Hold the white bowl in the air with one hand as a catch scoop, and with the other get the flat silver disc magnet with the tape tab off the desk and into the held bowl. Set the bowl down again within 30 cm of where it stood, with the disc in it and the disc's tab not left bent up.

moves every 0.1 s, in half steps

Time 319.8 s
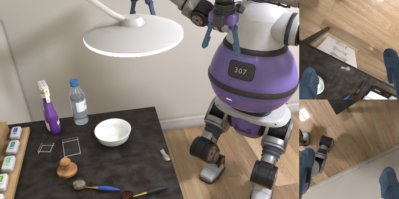C534 R486617566500600500419500558100e487586642 L553619497500600500581500442100e630578481

R500500500500500500460
R497510492498504500460 L494506495502492502500
R490524481494510497460e487518491 L485516486506480503500
R479542466490518495460e475536485 L478526480508470505500
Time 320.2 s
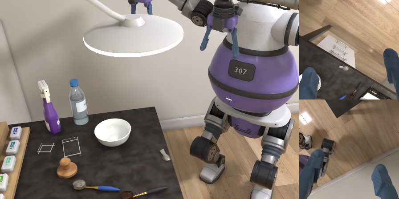C534 R485620563501600497422503562063e485588641 L551621495499600503587503451100e630579481

R471558451488526495460e474538481 L474530477508466505500
R470566443485530492500 L474528475510464505500
R470568439483532492500 L474528477509464507500
R468570438484532494500 L474528477507464507500
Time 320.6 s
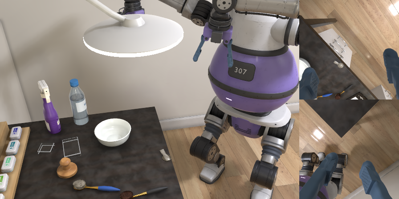C534 R478635550505599486439514578036e481595637 L545628490493599508597509477100e628583479

R468570440484532494500e484528480 L474528477508466505500
R468568440482532494500 L474528477510466505500
R468568440482532494500 L474530477509464507500
R468568438482532494500 L474530477507464507500
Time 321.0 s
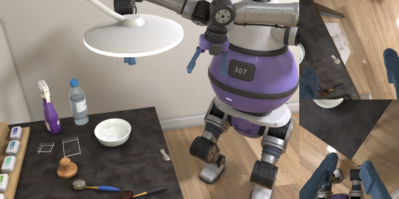C534 R471650537505596474460526588036e477600632 L539634484486598512599514504100e627587477

R468570438482532494500 L474528475507464507500
R466570440482532494500 L472528475510464505500
R466568440482532494500 L474528475510466505500
R468568440482532494500 L474528477507466507500e496510498
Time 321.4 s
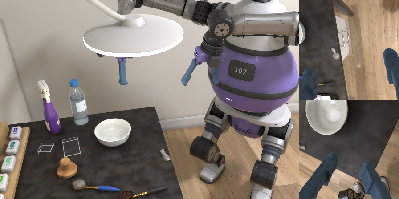C534 R464666523502592462484538591036e475605624 L533641479479597514593516532100e625591475

R470570441482532494500e490532463 L474528477507464507500e496508500
R476572443482532494500 L474526477509464507500
R481574446484530494500 L474528475510464505500
R489564455488522497500 L474528475508466505500
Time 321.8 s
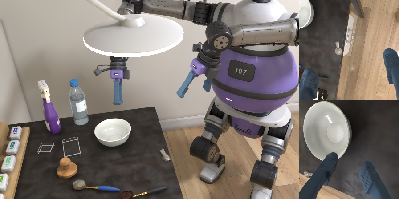C534 R459682511496588452506548587036e473611615 L528647474471595513580517557100e624594475

R493548467 L474528475507466507500
R496528481 L476526479507466507500
R499510494498500500500 L478524480508470505500
L484516484506480505500
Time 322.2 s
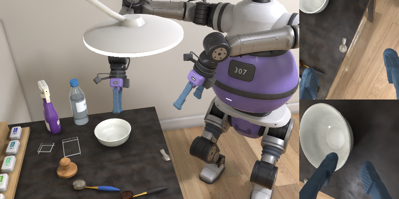C534 R458687508495587450508550586036e473614611 L523653469465593511564515575100e622597474

L495508493502490502500
hold
hold
R500502498 L498500500
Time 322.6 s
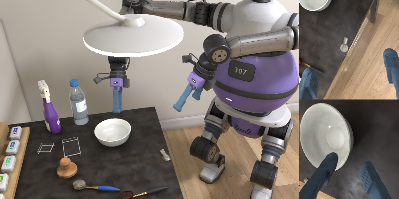C534 R458687508495587450508550586036e473614611 L522653468464593510562516577100e622598474

R499512492 L489510491502488502500
R497524486 L482520482506476505500
R496534478 L476526475508470505500
R495540473 L475528473508466505500
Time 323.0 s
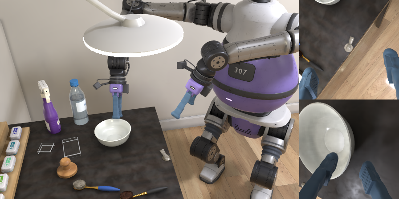C534 R458693504496587450508550586036e473616607 L518658464460591507546513588100e620600474

R496534478 L474530475510464505500
R497522486500502502464 L474528475509464507500
R499510492 L475526473507466507500
L475528473507466507500
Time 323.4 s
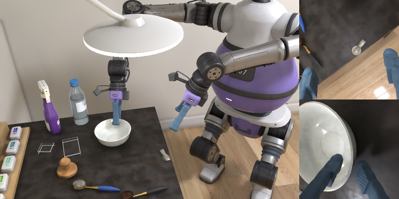C534 R457697501494587451509550586009e473619602 L512664459454589502520508598100e616604475

R500500500 L476526475508468505500
L480522480506474505500
L489510489502484504500
hold
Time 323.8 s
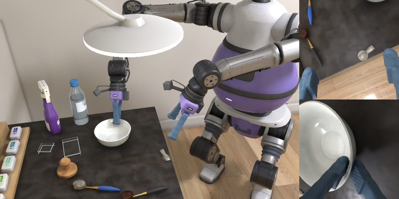C534 R457697501494587451509550586004e473619602 L509668455452588497503505600100e612607477

hold
L500500500
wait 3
R500496500
hold
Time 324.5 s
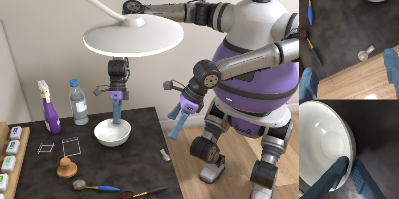C534 R457697501494587451509549587003e473619602 L509668455452588497504506600100e612607477

hold
hold
R506482499e502484504
R519466496 Le498492504
R547460491
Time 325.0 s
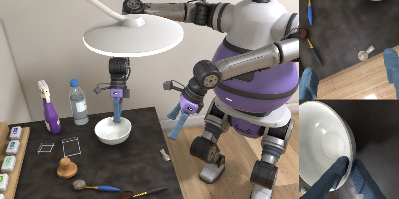C534 R459694501494587451509550586003e474616602 L509668455452588497504506600100e612607477

R575464490498504500500e504472500
R594478489498508500500e505482494
R600490488498508500500e506486482
R604498488500508498500e509484471
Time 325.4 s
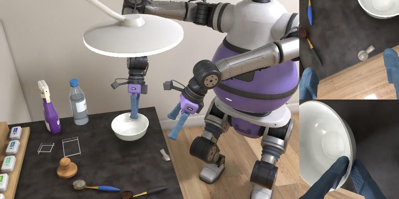C534 R478689499492587451513550586003e475611600 L509668455452588497504506600100e612606477

R604498488498508498500e514482459
R604500488498508498500
R604498488498508498500
R604498488498508500500
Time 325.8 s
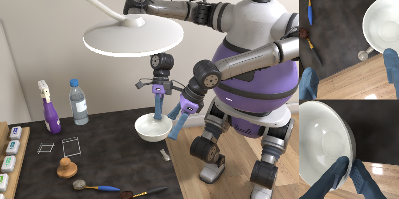C534 R501689496489587451519550585003e478608590 L509668455452588497504506600100e612606477

R604500488498508500500 L500502500500500500460
R602500486498508498500e533496433 L494516503502496500460
R602504486498508498500e539494430 L485532507502494500460
R598514484500508500500e546510422 L477548508502490500500
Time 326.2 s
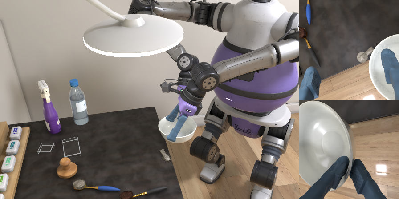C534 R524689493486586452525550583004e486607575 L507671456452588497501505600084e610608478

R593530477500508500500e548522422 L473558509504486502460
R571552471498508500500 L471564511504486502460
R550570467498506500500 L471564511504486502460
R524582466 L473564511504486502460
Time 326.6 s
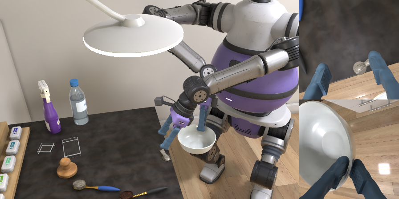C534 R540700487483587453530550581003e496615559 L501685458452587494491501600060e603618482

R501580466 L477564510502488502500
R477550468498500500500 L483564506500490502500
R461518472 L490558503500494502500
R460502480 L496542502500498502462
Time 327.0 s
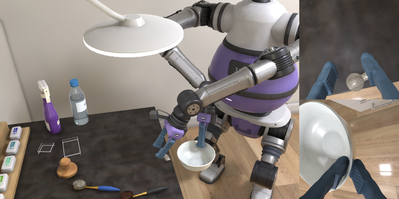C534 R537712480483587453530550581003e498624556 L497699459451587492484500599025e598628487

R471498487 L498526502500500500500
R484496494 L500512500
L500504500
R498498500
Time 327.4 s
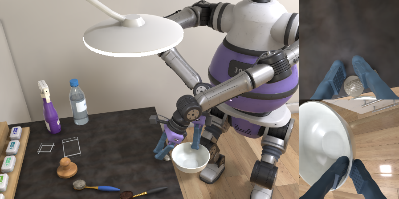C534 R533712478483587453530550581004e497624557 L497703459451587492484500599012e597631488

hold
hold
hold
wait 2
R502500500e504492496
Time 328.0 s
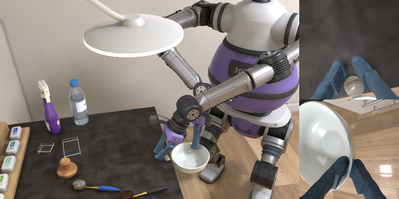C534 R533712478483587453530550581004e497624557 L497703459451587492484500599012e597632488

Re504494496
hold
R500498500
hold
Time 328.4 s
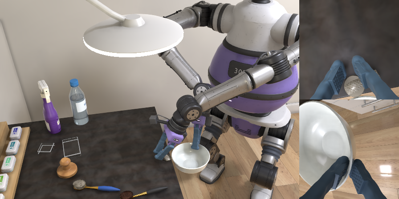C534 R533712478483587453530550581004e498623557 L497703459451587492484500599012e597632488

hold
L500504502
L498508502500500502500
L498510500
L500510500
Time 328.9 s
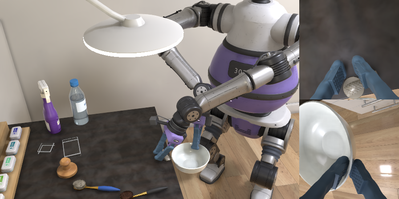C534 R533712478483587453530550581004e498623557 L497704459450586492484500599012e597633488

L500508500
L500508500
L500510500
L500512502
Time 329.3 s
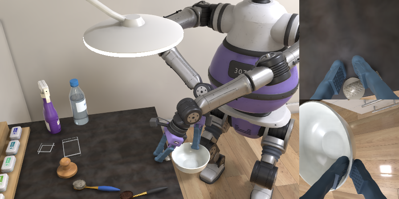C534 R533712478483586453530550581004e498623557 L497705459450586492483500599012e597634489

L500500500
hold
hold
hold
hold
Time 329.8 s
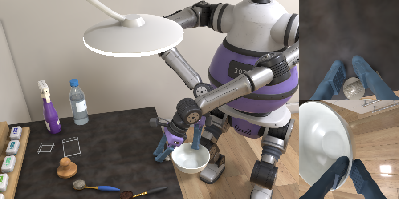C534 R533712478483587453530550581004e498623557 L497705459450586492484500599012e597634489

hold
L516502504
L529502507
L536504506
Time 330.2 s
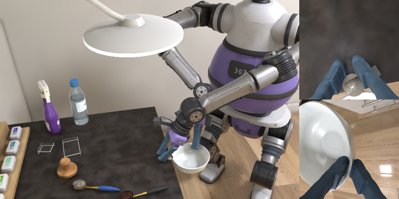C534 R533712478483587453530550581004e498623557 L501705460450586492483500599012e600630485

L532504505
L530504503
L526502503
L520494504e514490485
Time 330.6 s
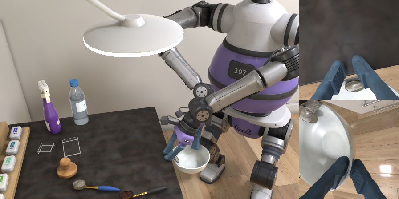C534 R533712478483587453530550581004e498623557 L506705461449586492484500599012e605624480

L514484503e513490487
L506484501e505492494
Le504498498
hold
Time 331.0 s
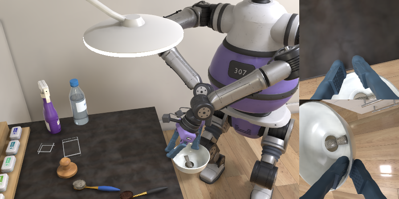C534 R533712478483587453530550581004e498623557 L507703461450586492484500599012e607623478

hold
L503480494
R500496500 L505458486
R502480500 L513438467
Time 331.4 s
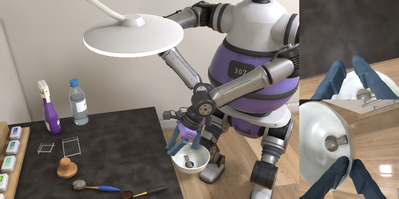C534 R533712478483587453530550581004e498623557 L508697459450586492484500599012e609620477

R500462500 L521428450
R496438500 L529432435
R486422499 L534440421500500500538
R462422494 L535448417
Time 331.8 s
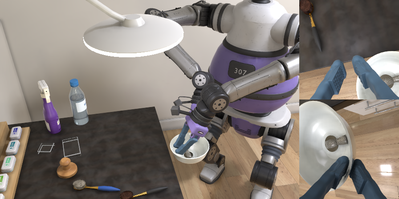C534 R531697478484587453530550581004e496616560 L515682443450586492483500599019e616616472

R443436490 L532454423
R423460486 L526466440
R411480485e477494530 L518476460
R405494486e479502526 L508488479
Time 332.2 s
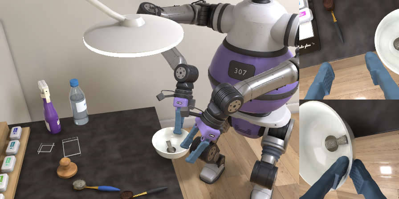C534 R514690475484587453530550581004e491612567 L520675432450586492484500599050e619616470

R405496484e482510520
R409504485e484518515
R415512487e487522511
R437524492
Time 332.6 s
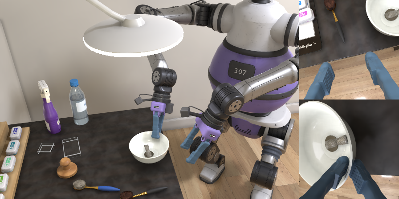C534 R494692472484587453530550581004e487615571 L520675431450586492484500599050e619616470

R458530494
R480526496
R492518497
R498508500
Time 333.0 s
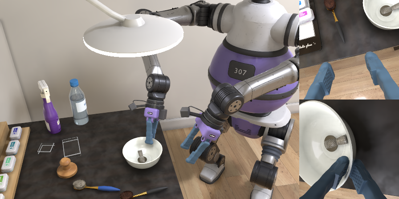C534 R490698471483586452530551581003e486620570 L520675431450586492483500599050e619616470

hold
hold
R498502500
hold
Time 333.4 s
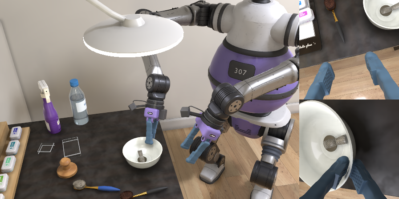C534 R490698471483586452530551581003e486620570 L520675432450586492483500599050e619616470

R500498500
L500500500
R500498500498500500500
hold
R500500500500500500524
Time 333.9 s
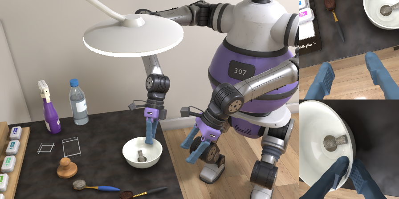C534 R490698471484586452530551581003e486620571 L520675431450586492483500599050e619616470

hold
hold
hold
hold
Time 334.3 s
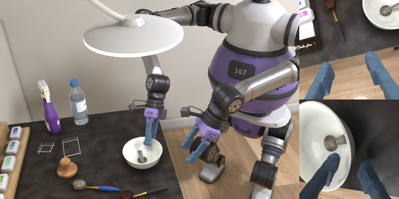C534 R490698471483586452530550581030e486620570 L520675432450586492483500599050e619616470

hold
R500500500500500500510
R501488506
R505472515
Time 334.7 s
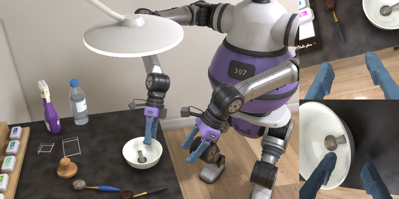C534 R490696472483586452530550581040e486619571 L520675431450586492483500599050e619616470

R508446523
R509424529
R511414527
R510412523
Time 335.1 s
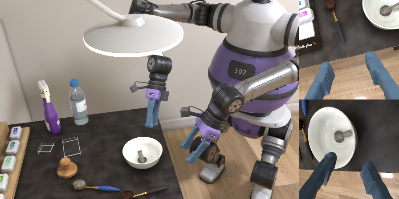C534 R492679478483586452530551581040e483610578 L520675432450586492484500599050e619616470

R506428517
R503450510e503470512
R500476504
R500492500
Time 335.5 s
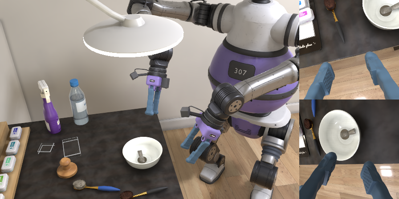C534 R493670480483586452530551581040e483604582 L520675432450586492483500599050e619616470

hold
hold
hold
hold
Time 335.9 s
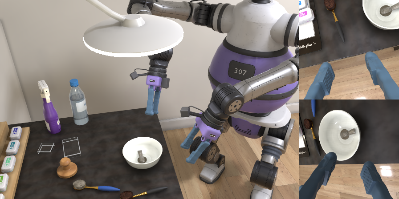C534 R493670480483586452530551581040e483604582 L520675432450586492483500599050e619616470

R500500500
hold
hold
hold
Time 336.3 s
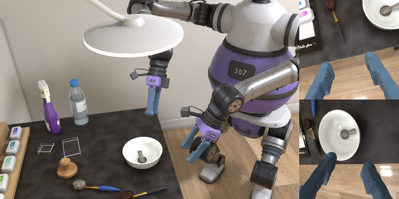C534 R493670480483586452530550581040e483604582 L520675432450586492483500599050e619616470

done
